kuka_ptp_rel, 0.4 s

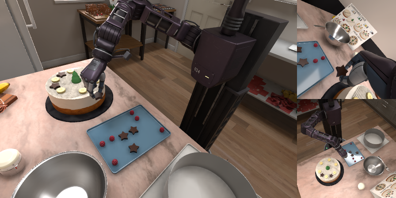R joints 116 34 -117 91 93 -43 31, 590 -75 156, 3 2 -100, 88 48 4, 10, tips 12 25 104, 12 57 105, 5 37 56, -8 35 50, -18 34 45. Torso joints 613. Base. Camera 705 366 527, -47 -59 -66, -83 54 11

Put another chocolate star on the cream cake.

PTP_REL {A1 -10.69, A2 -1.04, A3 15.05, A4 -30.09, A5 22.06, A6 -15.95, A7 -51.71}
GRIP(0.0)
